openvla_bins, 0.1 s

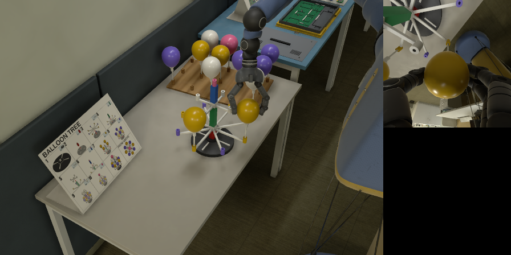R 231 -73 1778, 1 96 29, 100 -1 2, 85, tips 0 -56 176, 15 52 178, -15 51 178. Base. Camera 2138, -1 -74 -67

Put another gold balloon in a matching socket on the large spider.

128 129 129 128 128 128 117 128 128 128 128 128 128 128 128 128 128 128 128
